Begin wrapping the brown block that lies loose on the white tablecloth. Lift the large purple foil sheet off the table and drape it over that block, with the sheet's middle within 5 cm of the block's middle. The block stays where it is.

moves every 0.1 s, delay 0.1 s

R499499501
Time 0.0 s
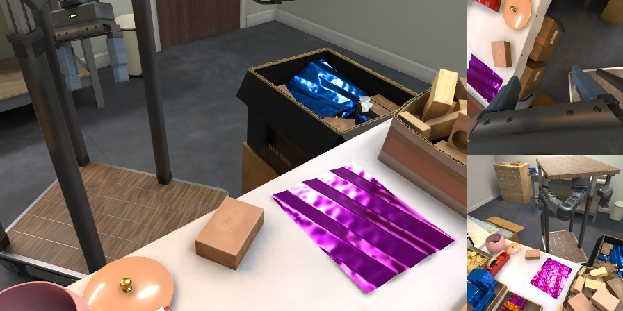C537 R439588417515590459407527525094e519540432

R506499499499498500500e507494506
R518500497498495501500e517486517
R530502495497492502500e528474530
R538503494496490502500e534476537
R544503492495489503500e537493542
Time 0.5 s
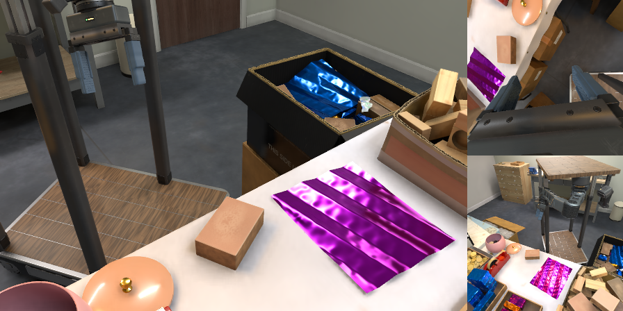C537 R449589415518589457405526516094e526534439

R549504491494487503500
R553505490493486503500
R553506490493486504460
R553506490493487504460
R553506490493487504460
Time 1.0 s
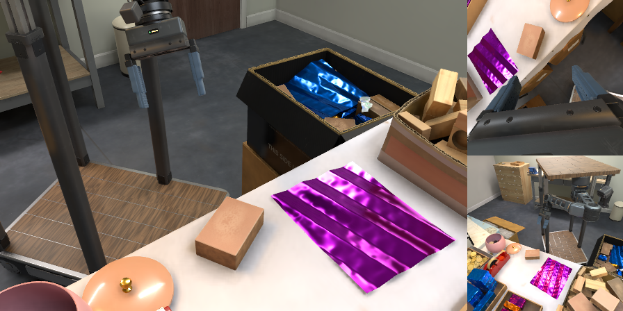C537 R476592410522585453403520489094e546537463

R552507489493486504500
R552509489493486504500
R552509489492487504460
R552510489492487504460
R551511489492488504465
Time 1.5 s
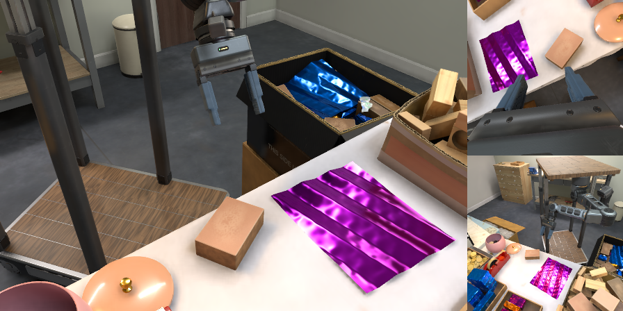C537 R502597404527581448406510466070e557548488

R550513489493489503500
R549514488495492502500
R548517488497496501500
R547520488
R546522487
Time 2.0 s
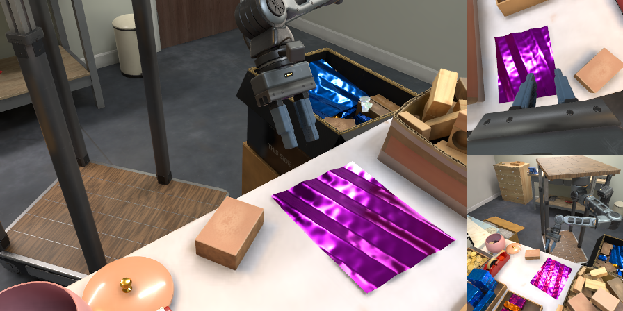C537 R532606397532577445413500450035e559558504

R542525486
R540528485
R536531485
R529533486
R521532487
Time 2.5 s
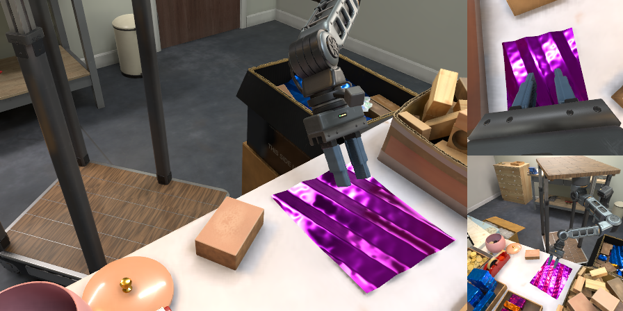C537 R555622389532577445413500450035e559566507

R513528489
R507521492
R503515494
R501509497
hold
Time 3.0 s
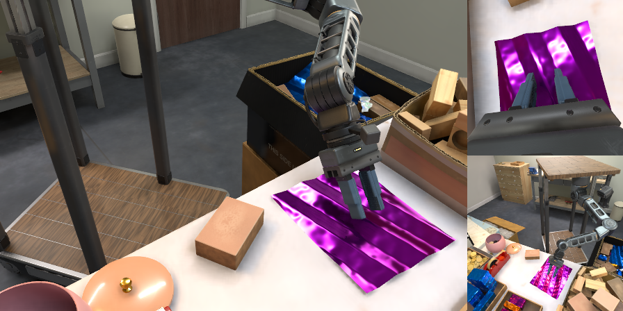C537 R561635384531577445413500450035e557574503

hold
hold
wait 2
R499496500
hold
R499497500
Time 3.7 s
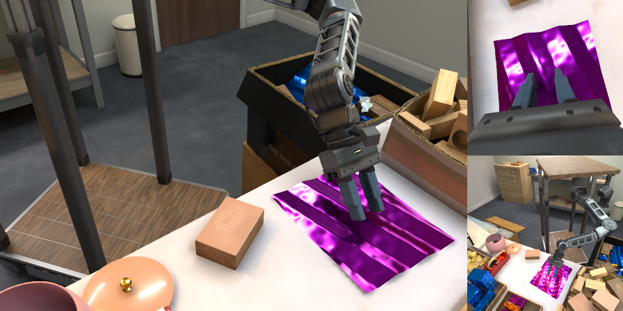C537 R561635384532577445413500450035e557574503

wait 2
R499500500
R499502500
R499503500
R499504500
R499504500
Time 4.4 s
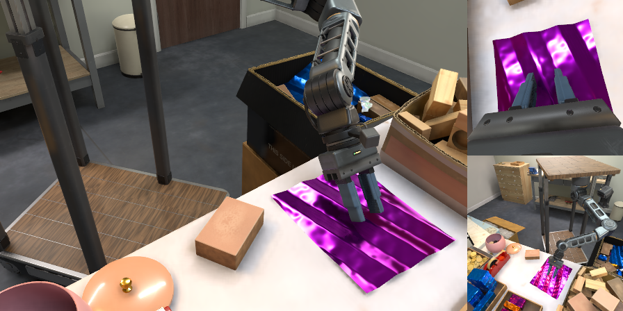C537 R561636384532577445413500450035e556575503

R499504500
R499504501
R499504501
R500504500
R499498500
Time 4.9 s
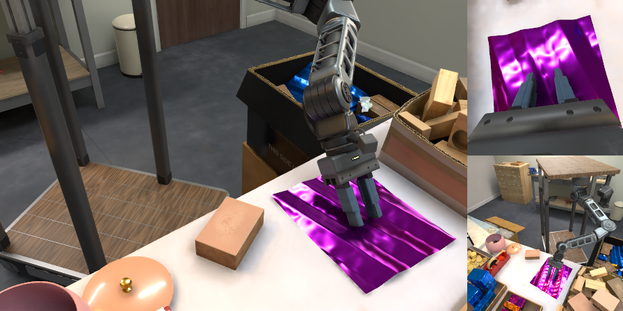C537 R560639384532577445413500450035e556577503

hold
hold
hold
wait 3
R500499501
R500501501500500500465
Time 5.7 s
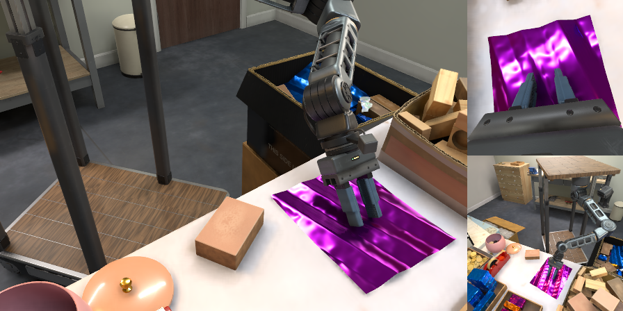C537 R560639384532577445413500450035e556576503

R499502501
R498502502
hold
hold
hold
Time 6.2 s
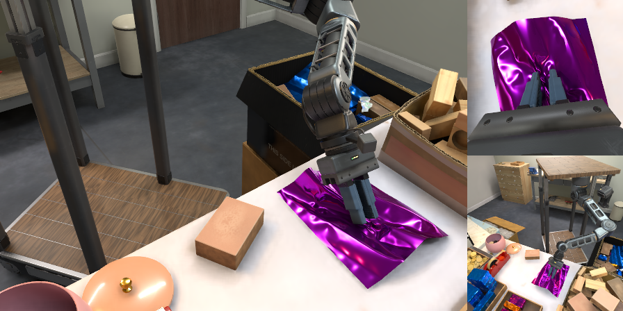C537 R560639384532577444413500450018e556577503

hold
hold
hold
R499501501
hold
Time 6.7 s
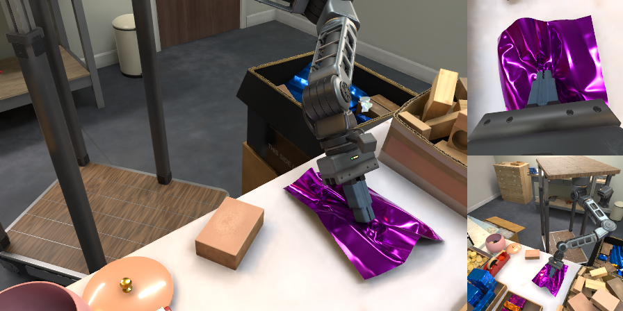C537 R560639384532577444413500450002e556577503

hold
hold
hold
R499490500501500500505
R499479500
R498465500
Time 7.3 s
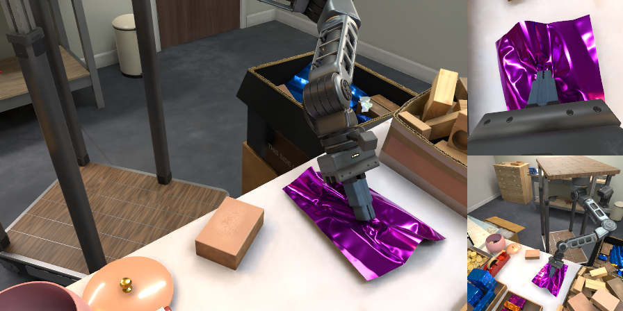C537 R560636384532577445413500450002e556576503

R497456500
R493451499
R489450498
R484458497
R482472496
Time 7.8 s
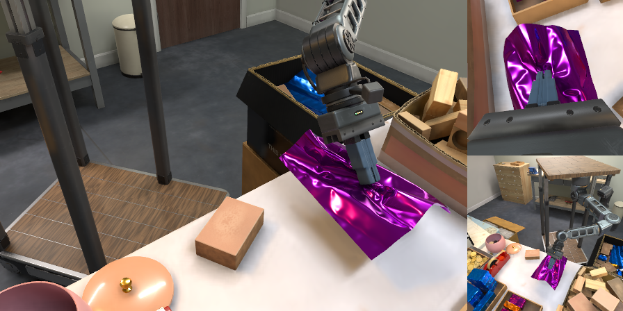C537 R557613384532577445413500450002e559562503

R488485497
hold
hold
hold
hold
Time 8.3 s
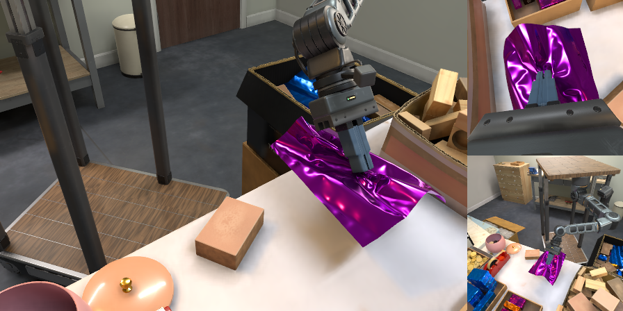C537 R553608383532577445413500450002e559558501

hold
R499500500
hold
hold
hold
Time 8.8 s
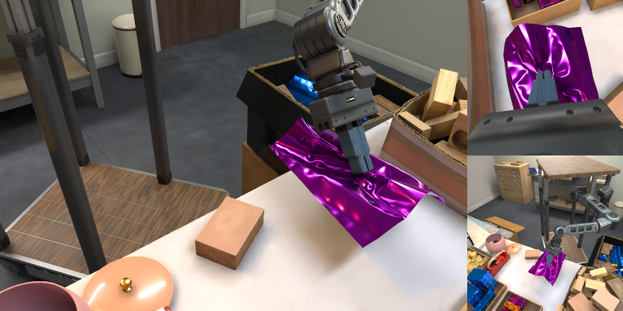C537 R553609383532577445413500450002e559558501

hold
hold
hold
R487496498500501500500
R473493495500503500500
R463492493501505500500
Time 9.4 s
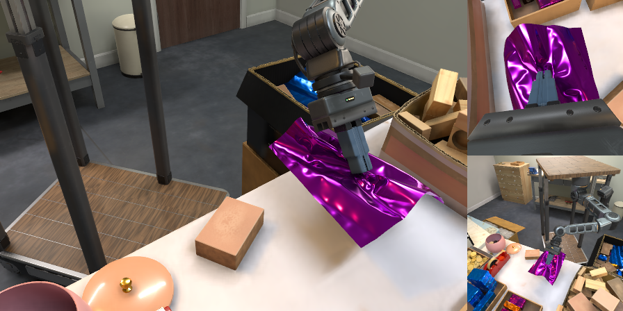C537 R553609383532577445413500450002e559558500

R457492492501506501500
R450493490501506501500
R448495489501506500500
R447499489500506500500
R448505490500507501500
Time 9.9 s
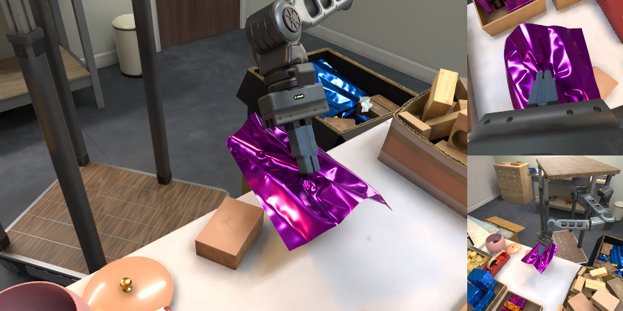C537 R530605378526578443409500459002e557556489

R452515491501507501500
R455523491501506500500
R467529493500504500500
R479532496500503500500
R489530499
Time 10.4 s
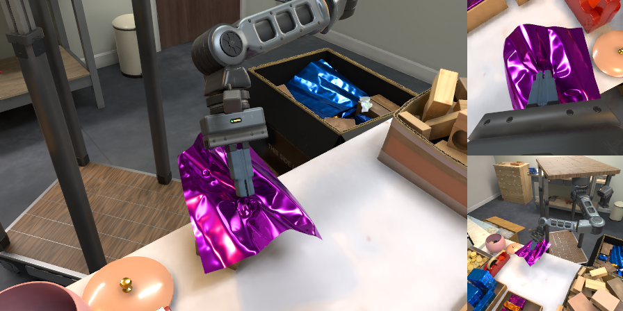C537 R504615373519579442405500470002e551564474

R494524500
R498516501
R499510501
R500504500
hold
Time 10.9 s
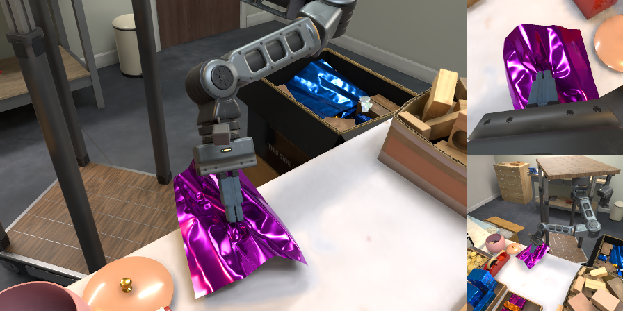C537 R501627373517579441404500472002e549572473

hold
hold
hold
R500498501
hold
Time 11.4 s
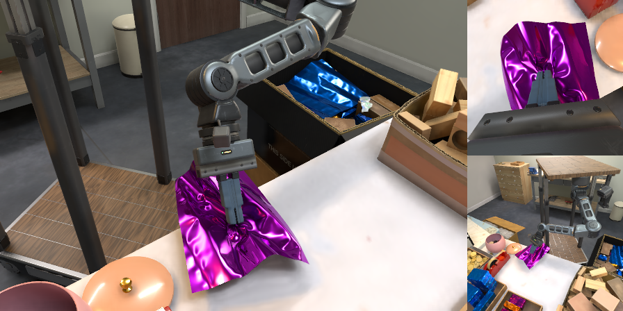C537 R501628372518579441404500472002e549572473

R500498501
hold
R499498501
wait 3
R500499500500500500538
R500500500
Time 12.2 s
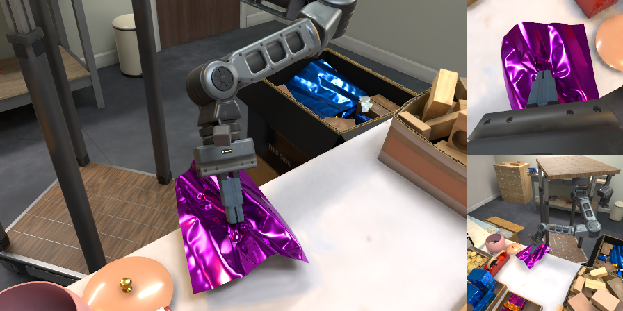C537 R501628373518579441404500472002e549572473

R499500501
hold
hold
R499497501
R499488502
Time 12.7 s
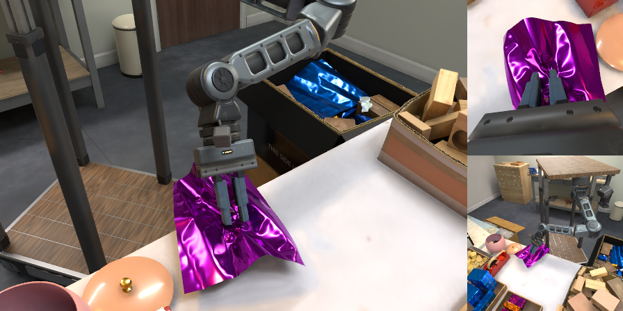C537 R501628373517579442404500471023e549572473

R498476504
R496463511501500501500
R493455519502500501500e508468506
R492453525
R490456529501500500500
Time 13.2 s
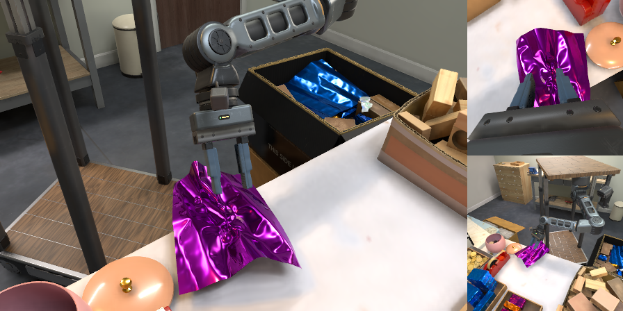C537 R499612379517580443404500471040e552563475

R491465528502500501500
R492474523
R495485513
R498494505
hold
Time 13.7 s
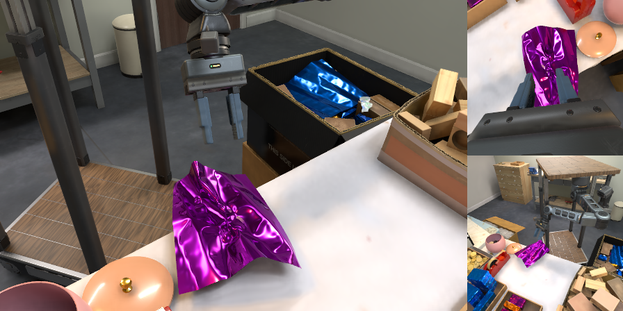C537 R496598390516581444404500471040e554552480

R499499500
hold
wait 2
R498499500
hold
hold
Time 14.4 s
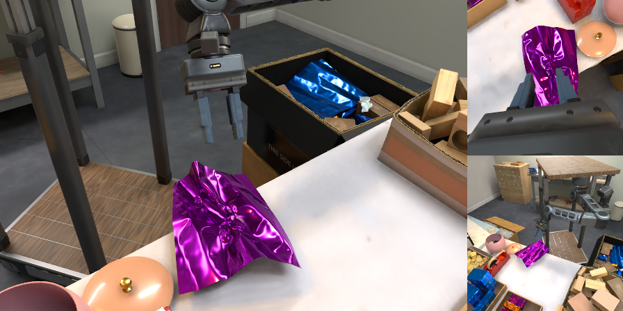C537 R496598390516581444404500471040e554552480

hold
hold
hold
hold
hold
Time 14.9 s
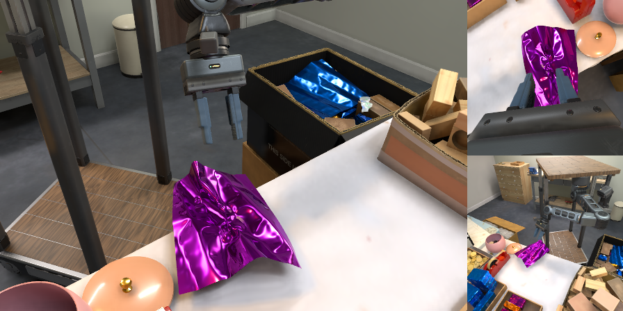C537 R496599390516581444404500471040e554552480

hold
hold
hold
hold
hold
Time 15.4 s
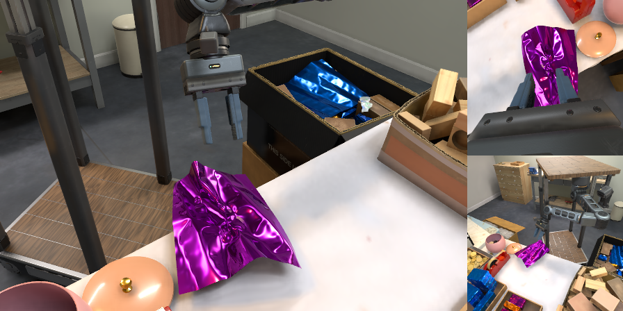C537 R496599390516581444404500471040e554552480

done
